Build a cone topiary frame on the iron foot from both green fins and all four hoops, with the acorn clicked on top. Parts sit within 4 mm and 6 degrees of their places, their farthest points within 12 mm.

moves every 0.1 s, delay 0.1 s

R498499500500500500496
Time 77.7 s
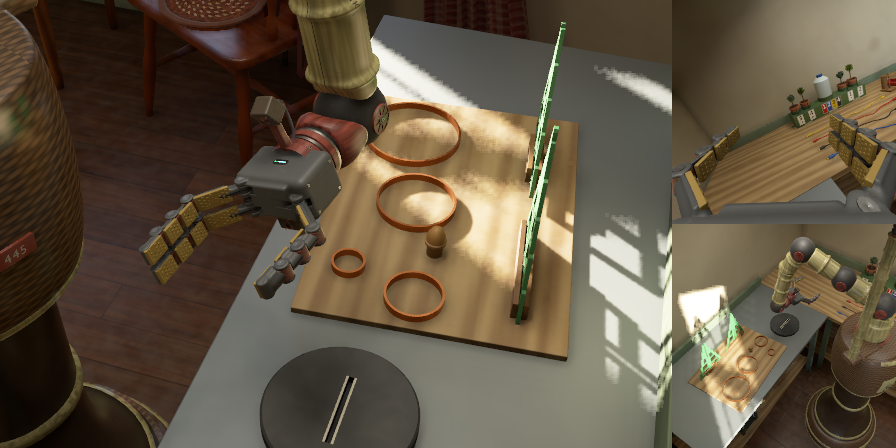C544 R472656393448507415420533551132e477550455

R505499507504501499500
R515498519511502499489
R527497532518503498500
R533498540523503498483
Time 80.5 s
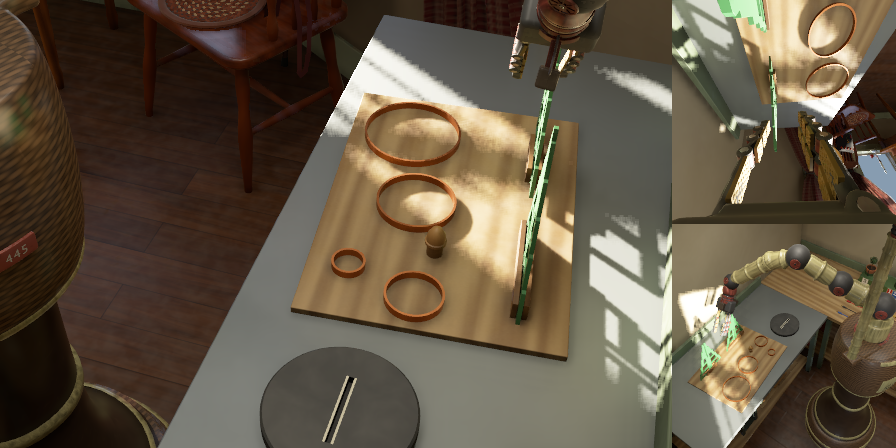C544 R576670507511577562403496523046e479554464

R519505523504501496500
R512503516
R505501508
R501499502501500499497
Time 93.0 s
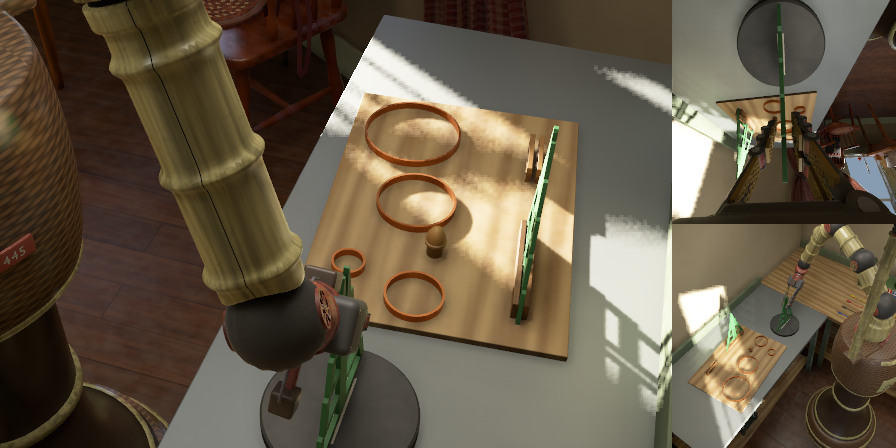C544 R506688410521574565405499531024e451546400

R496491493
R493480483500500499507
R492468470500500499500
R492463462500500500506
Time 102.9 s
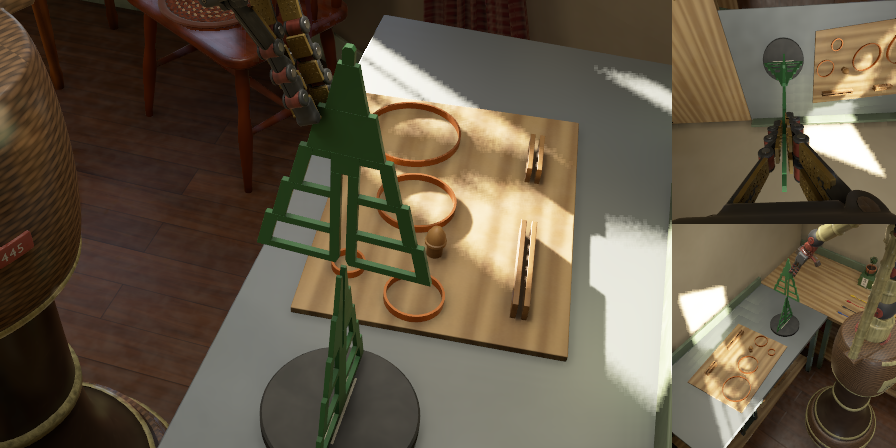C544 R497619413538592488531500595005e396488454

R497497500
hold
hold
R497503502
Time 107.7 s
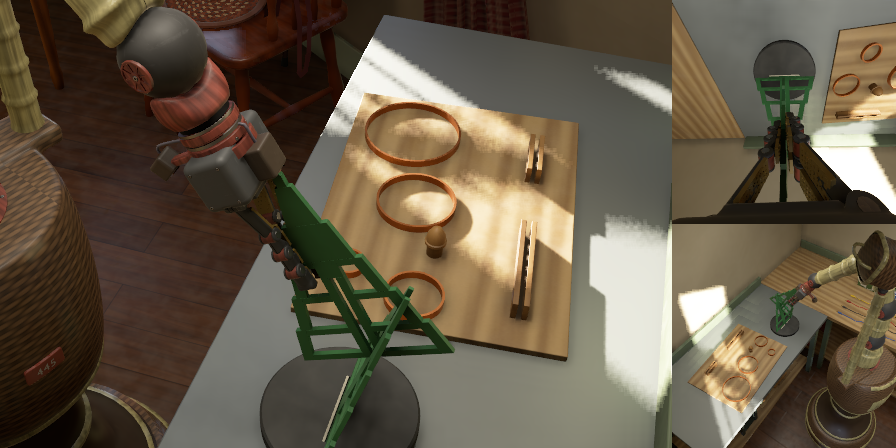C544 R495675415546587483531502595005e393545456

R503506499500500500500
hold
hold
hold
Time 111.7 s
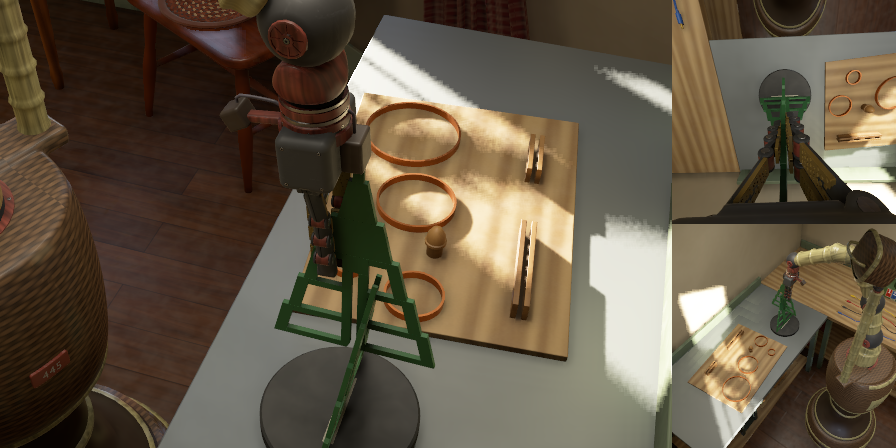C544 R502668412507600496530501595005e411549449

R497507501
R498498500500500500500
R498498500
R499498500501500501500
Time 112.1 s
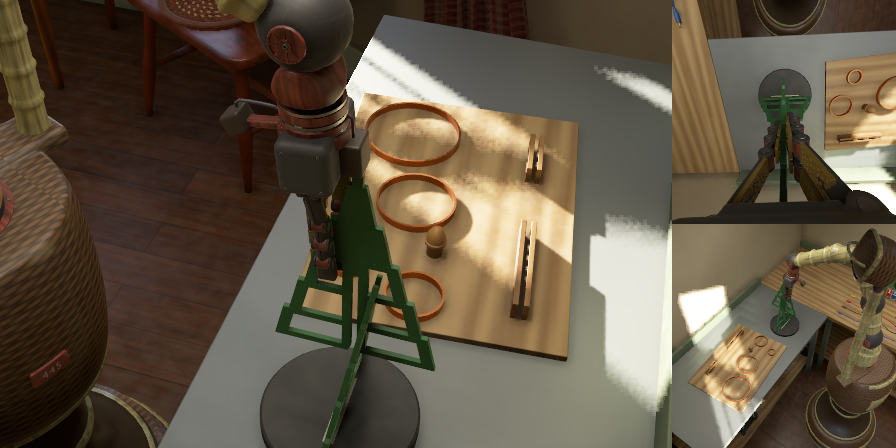C544 R502669412508600496530501595005e411549449

hold
hold
hold
hold
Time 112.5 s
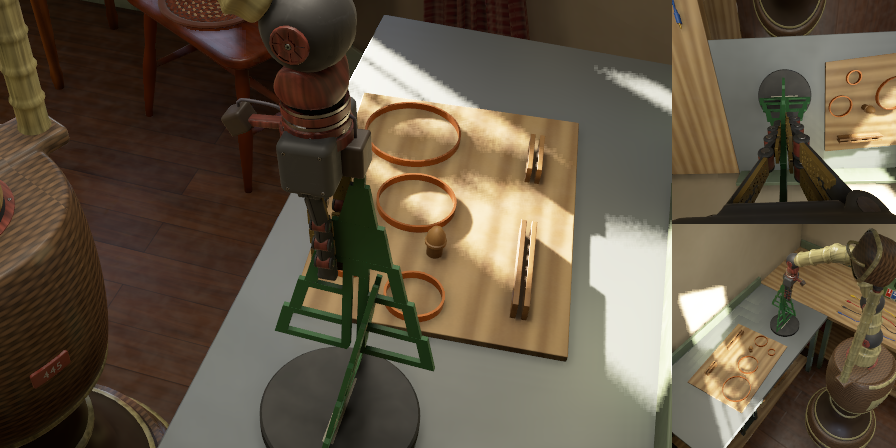C544 R502669412507600497530501595005e411549449

R499498500
R501497499
R502498499
R502499499
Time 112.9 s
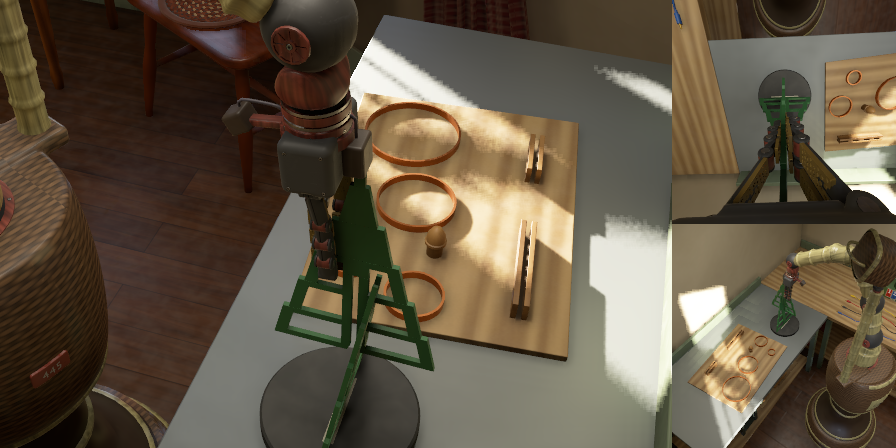C544 R502669412506600497530501595005e412550449

R500501499
R498503500
R497505500
R499497500
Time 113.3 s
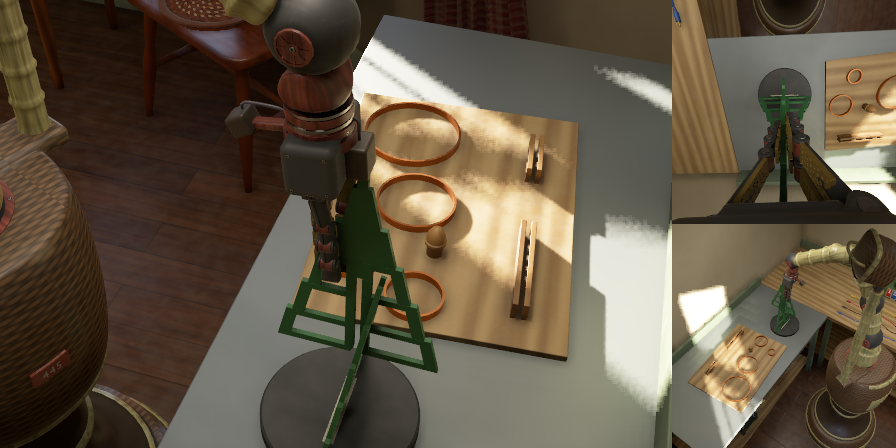C544 R503670412508600497530501595005e412550449

hold
hold
hold
hold
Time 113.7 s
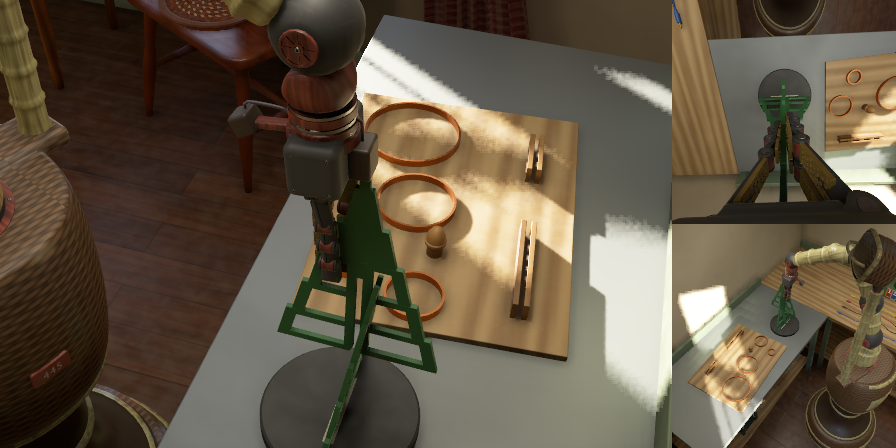C544 R503669412506600497530501595005e413550449

hold
R498498499
R499500499
R499502499
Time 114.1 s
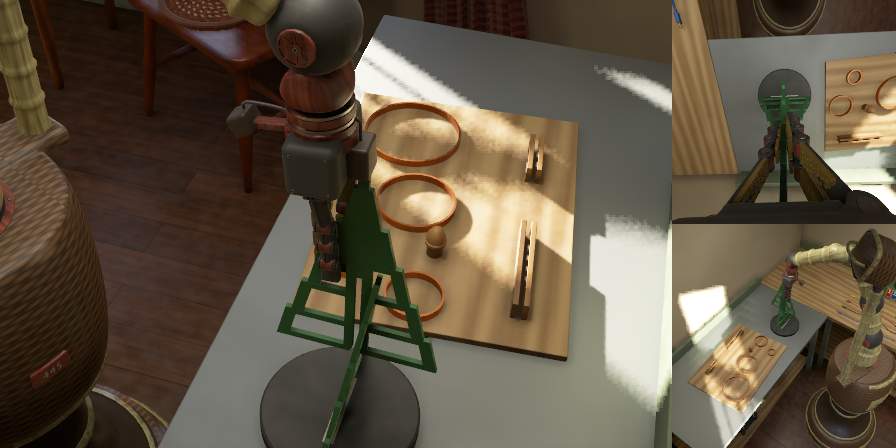C544 R503669412506600497530501595005e413550449

R499504500
R497506500
R496506501
R495505501
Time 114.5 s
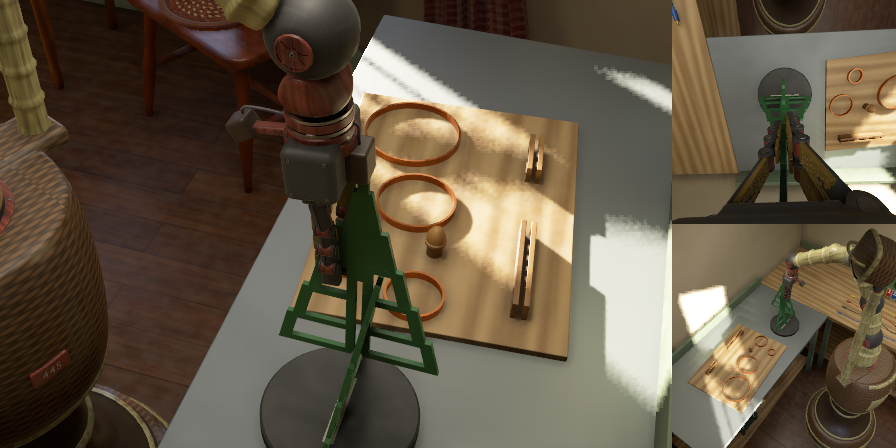C544 R503671412507600497530501595005e413550448

R494504502
R493504502
R492504502
R492504502
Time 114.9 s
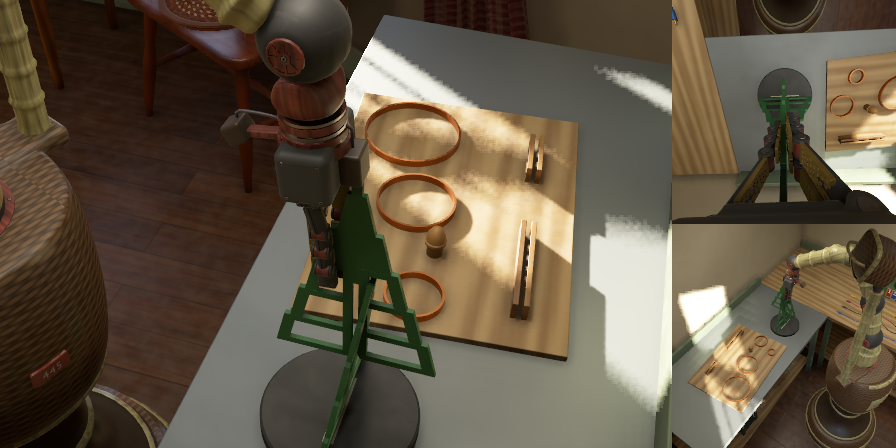C544 R502672412509600496530501595005e412550449

R492504502
R492505502
R492505502
R493504502
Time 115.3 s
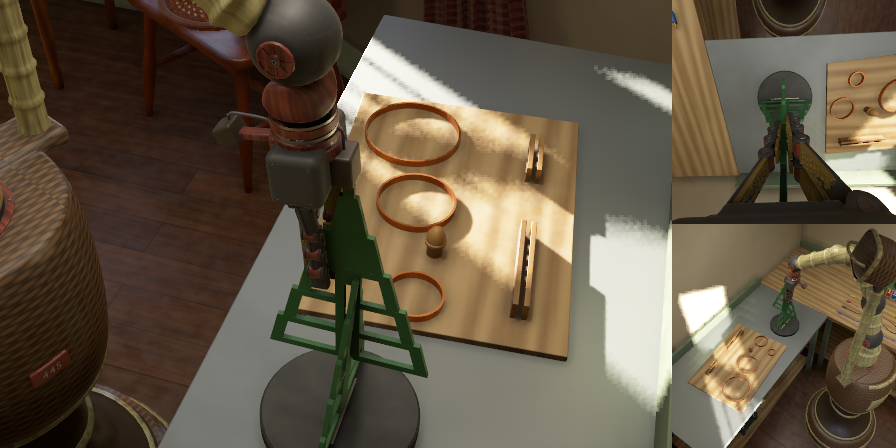C544 R500673413508600496530501595005e411550449

hold
hold
hold
R497510501
R497520502501500503500
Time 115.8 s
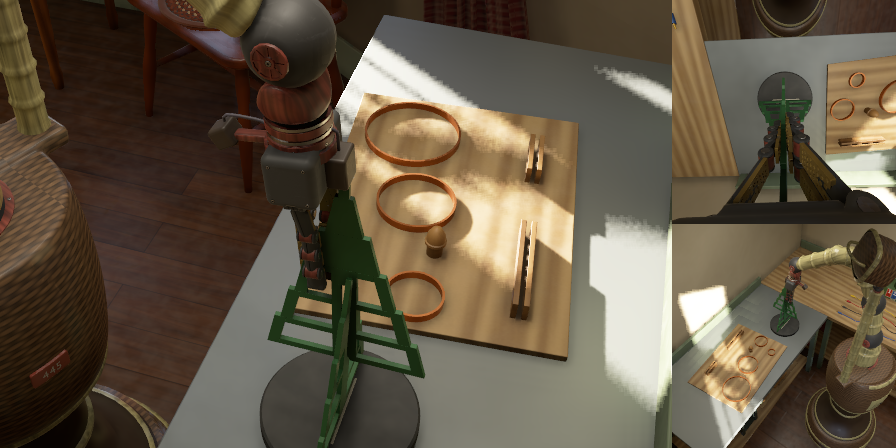C544 R499674413509600496530501595005e410549449

R497532502
R497538501
R497542500
R497540500
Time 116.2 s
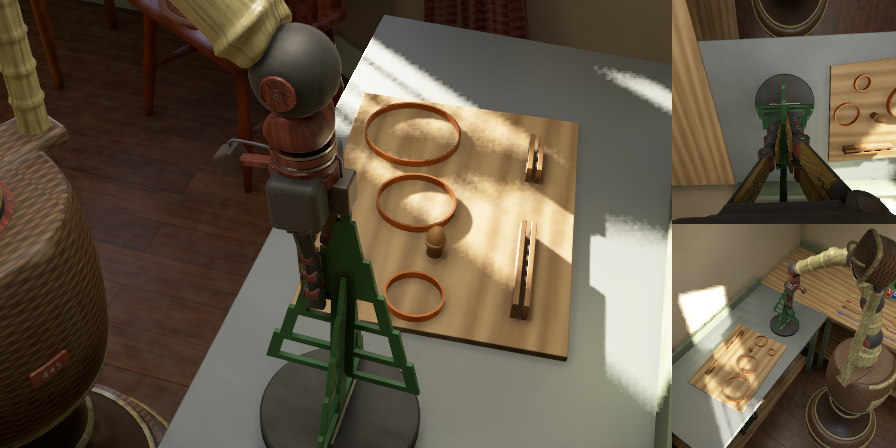C544 R499686413507600497530501595005e418553446

R497535501
R497526501
R497515501
hold
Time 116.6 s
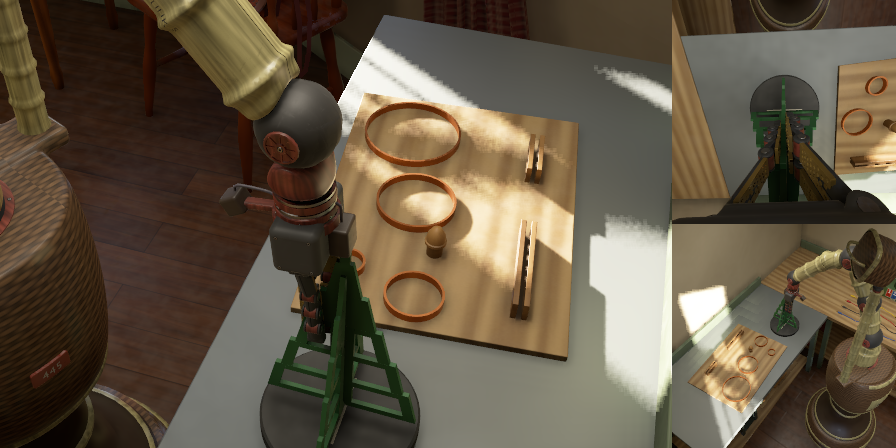C544 R499697413506600497530501595005e423556444

hold
R497501500
hold
R497502500
R497504500
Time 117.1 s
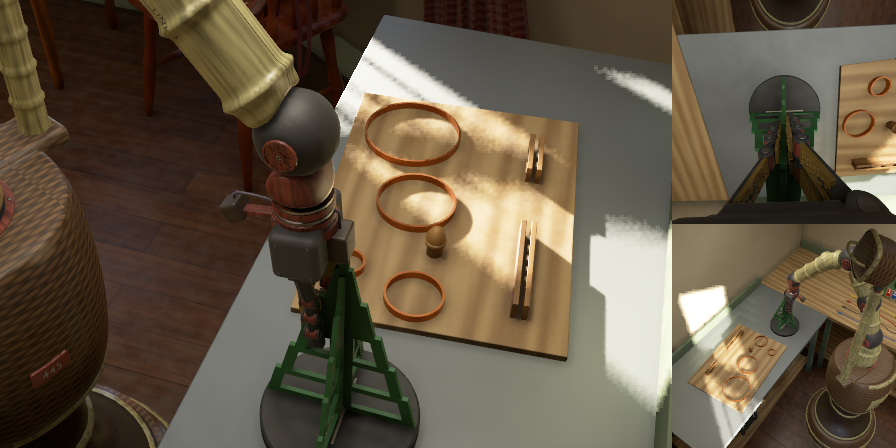C544 R499699413507600497530501595005e424557444

R498505500
R498506501
R498506501
R497507501
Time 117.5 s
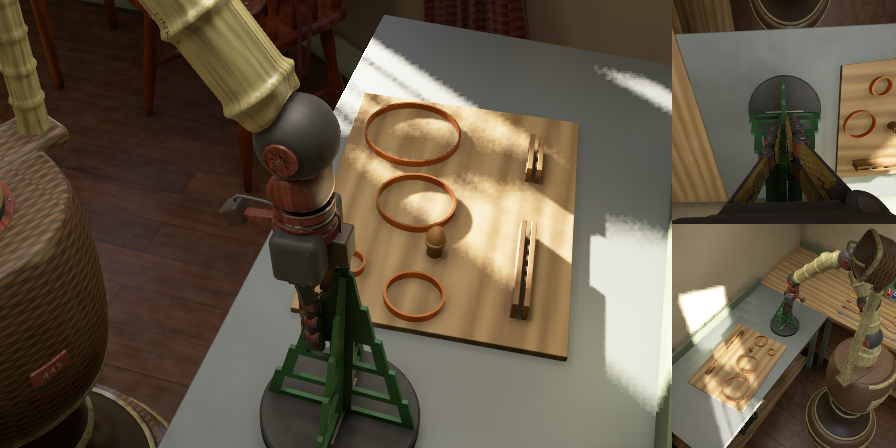C544 R499700413506600497530501595005e425557444

R497509500
R497511500
R497513500
R499499500
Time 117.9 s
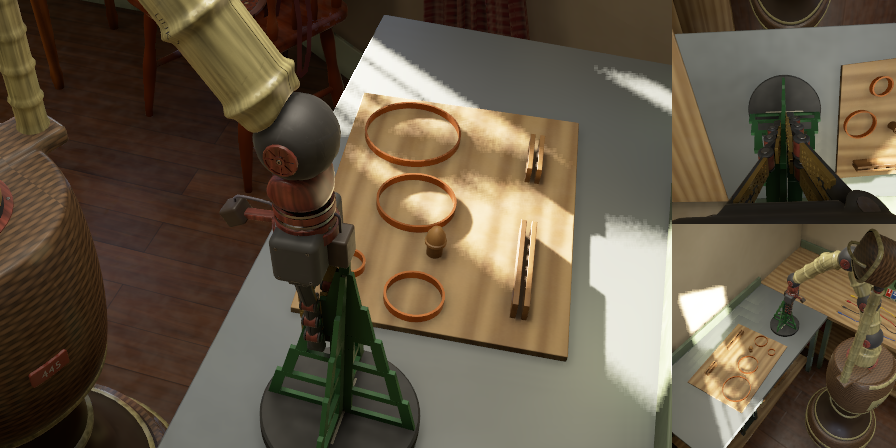C544 R499700413507600497530501595005e425558443

R498499500
hold
hold
hold
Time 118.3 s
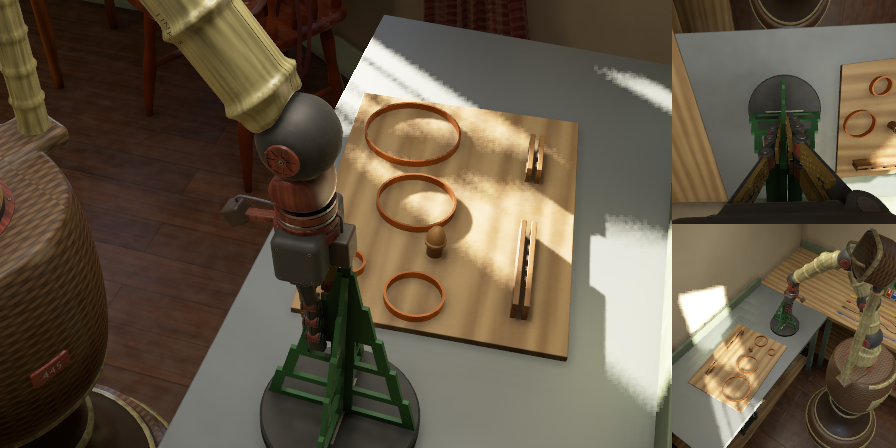C544 R499700413506600497530501595005e425557444

hold
R497500501500500500518
hold
R497499501
R497499501500500501500
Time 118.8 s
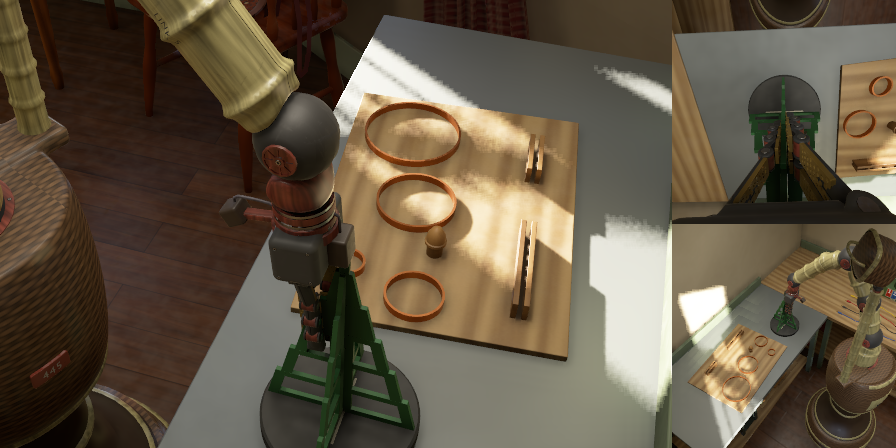C544 R499700413507600497530501595005e425557444

hold
hold
hold
hold
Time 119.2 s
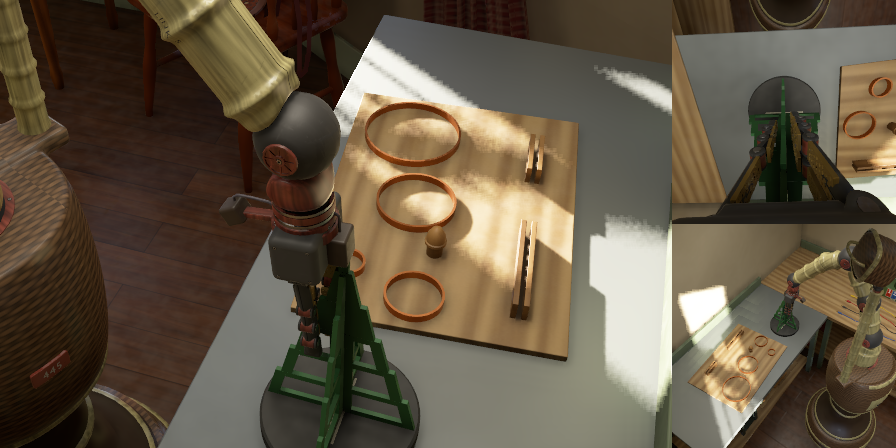C544 R499700414506600497530501595024e425557444

R498494500500500500503
R497480500
R496462501500500500506
R495448502
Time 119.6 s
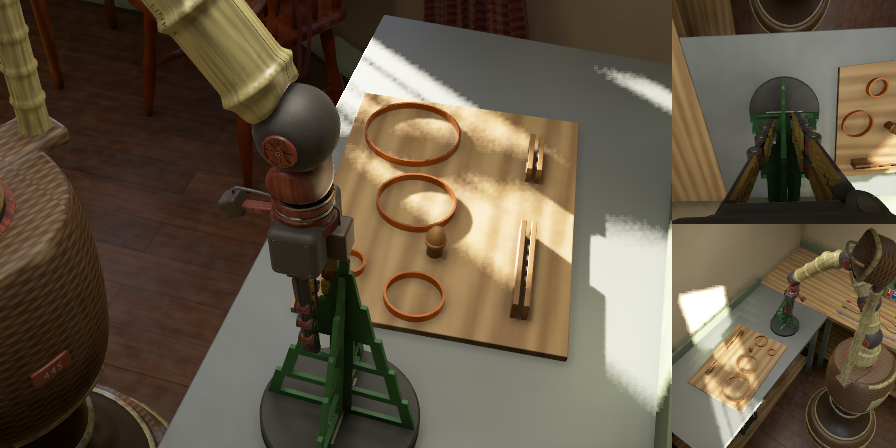C544 R498696414506600497530501595028e423556445

R491447509500497500505
R485457522500492500500
R480475536500486500500
R480495546500482500500
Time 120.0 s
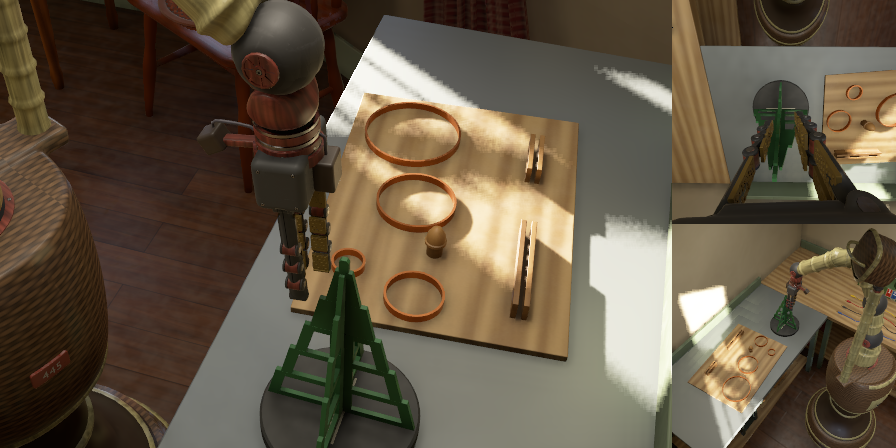C544 R494677420507600497523501597035e410549451

R484510551500480499497
R491516553501480499500
R498517553501479500496
R503517553502479500500
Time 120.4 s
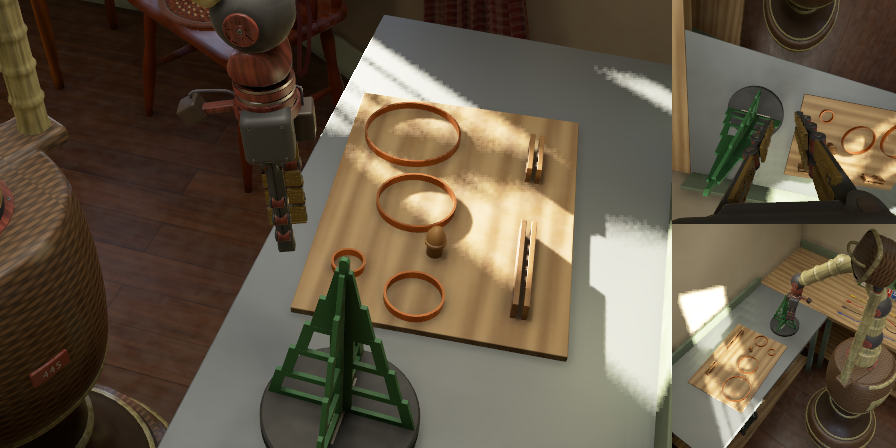C544 R489681440508600499496502600035e403547457

R506518554502479499500
R508518555502480498496
R509518555502479499500
R512517555502479499500
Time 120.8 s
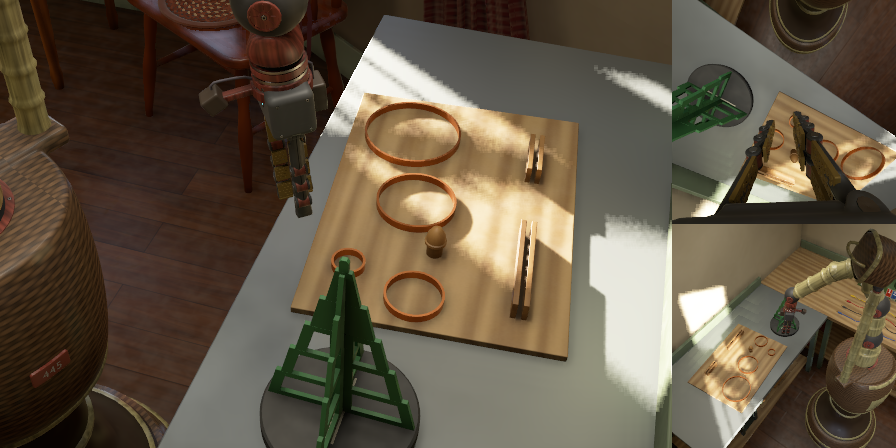C544 R493689462509600502468501595029e408549462

R514517555502479499500
R513518555502480499500
R514518555502480499496
R514518555502479498500
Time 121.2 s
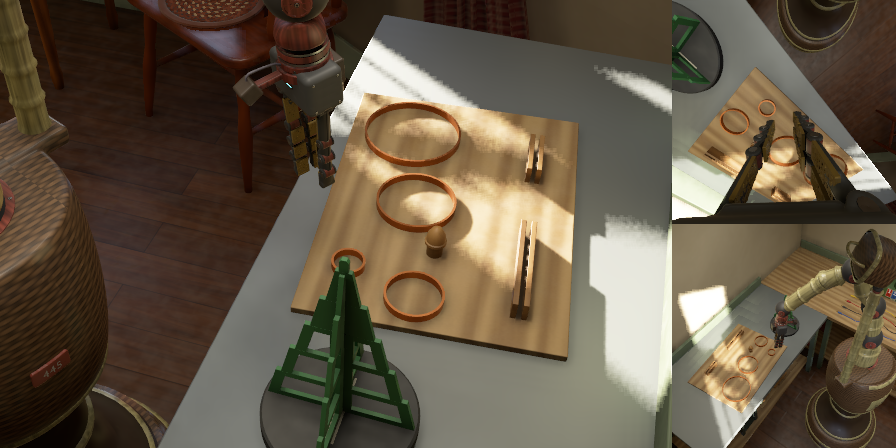C544 R499696484508600505442500582028e418553469

R514518555502479498500
R513518555502479499500
R514518555502479499500
R514518555502479499500
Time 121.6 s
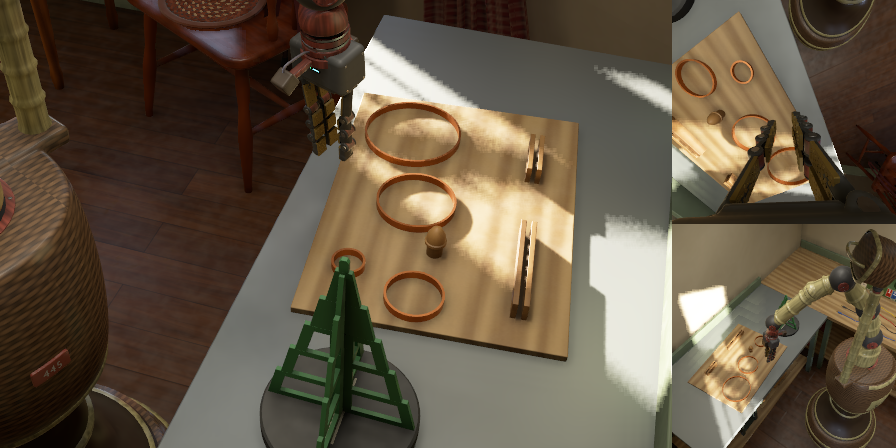C544 R505704506507599509421500562025e428559478

R514518555502480499497
R514518555502480499500
R513518554502480499495
R513518553502480499500
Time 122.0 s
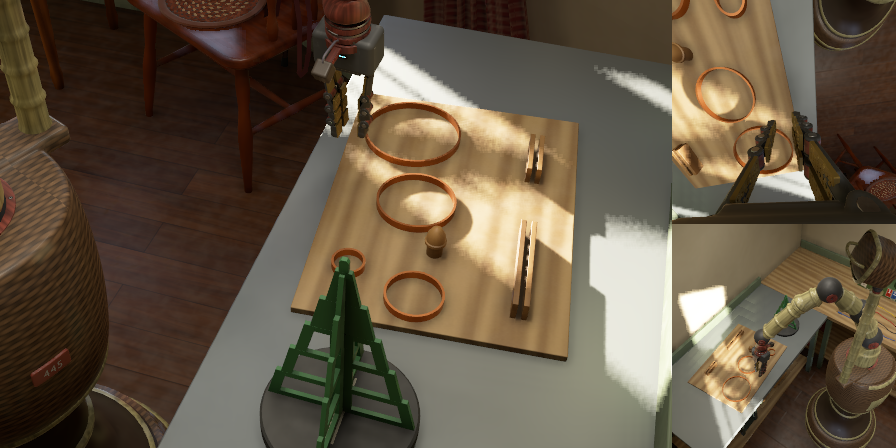C544 R511712528504599512407499537025e438568489

R512516548502482499500
R510513541502485499500
R507510532501488499500
R505506522501491500500
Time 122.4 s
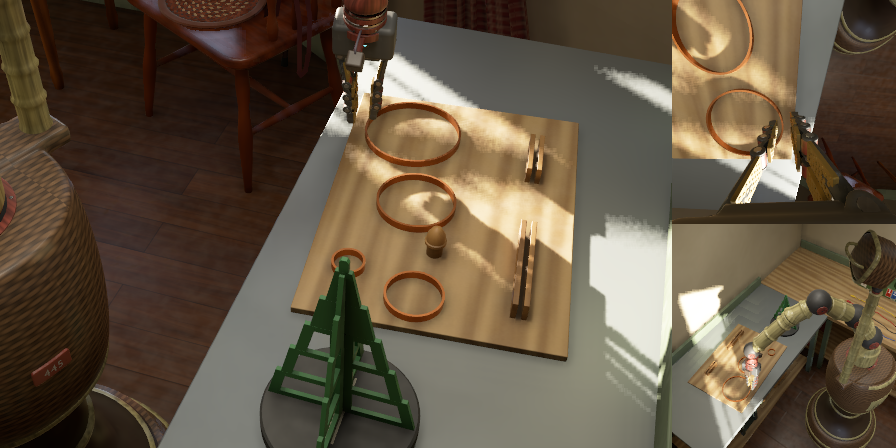C544 R516719546501599514401499514020e445577500

R503503514501494500500
hold
R499499501
hold
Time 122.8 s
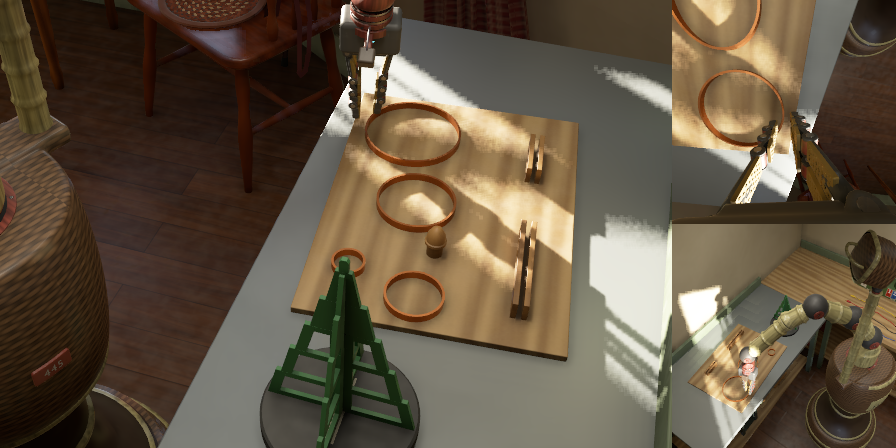C544 R518720551500599514400499507020e448581503

hold
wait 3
R500498500
hold
hold
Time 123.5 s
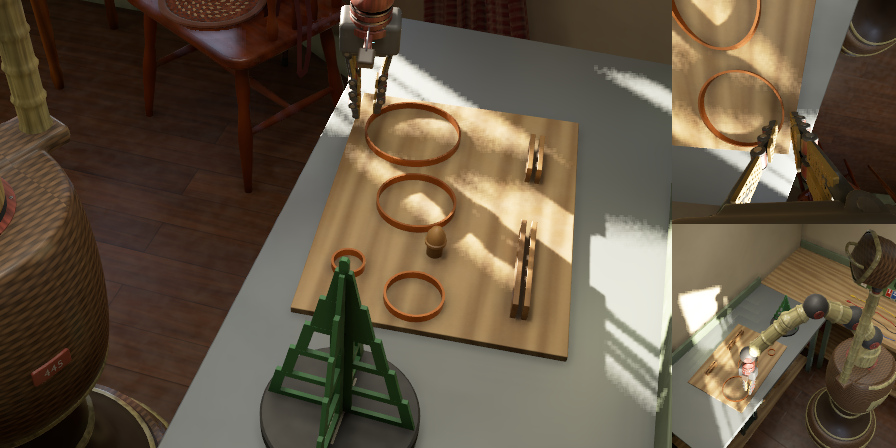C544 R518720551500599514400499507020e448581503

hold
R499510498500500499497
R499521497
R498526497
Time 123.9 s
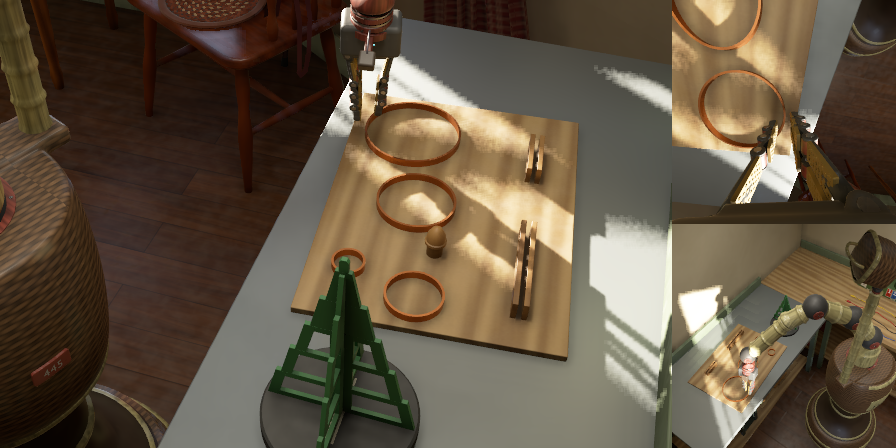C544 R518723550501599514400500507020e448582503

R499520499
R499512499
R498504499500500500482
R499499500
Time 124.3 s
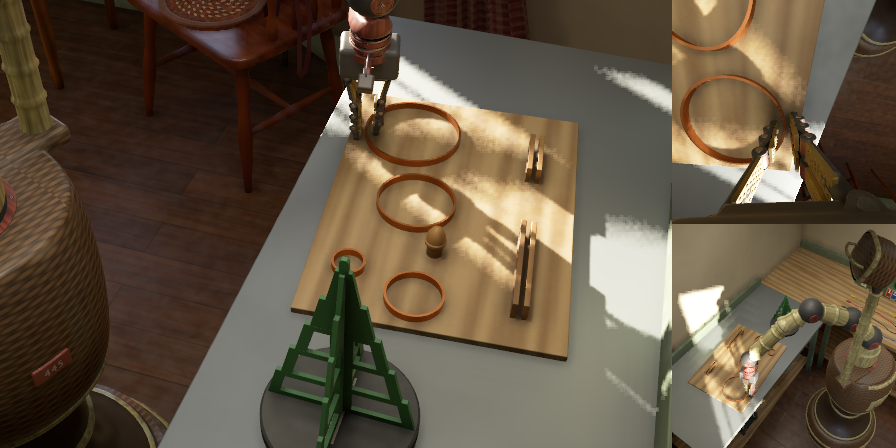C544 R518731550500599514400499507014e452587505

R499500500
hold
hold
hold
